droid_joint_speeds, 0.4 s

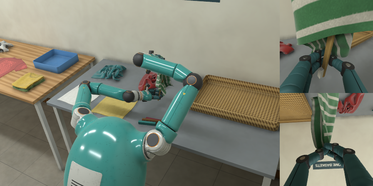R joints 156 52 -76 104 65 -94 -7, 566 -12 390, 91 0 -42, 0 100 0, 0, tips 0 -3 142, 12 2 143, -12 7 145. L joints 104 64 -71 128 -163 54 -10, 586 2 115, 79 -54 -30, -57 -82 -1, 0, tips 0 3 145, 12 -3 147, -12 -2 147. Torso joints 333. Base. Camera -714 -715 1153, 68 47 -56, 50 -86 -10

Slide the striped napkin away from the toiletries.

[0.00, 0.00, 0.00, 0.00, 0.00, 0.00, 0.00, 1.00, 0.000, 0.000, 0.000, 0.000, 0.000, 0.000, 0.000, 0.000, 0.000, 0.00, 0.00, 0.00, 0.00, 0.00, 0.00, 0.00, 1.00, 0.000, 0.000, 0.000, 0.000, 0.000, 0.000, 0.000, 0.000, 0.000, 0.000, 0.000, 0.000, 0.000]
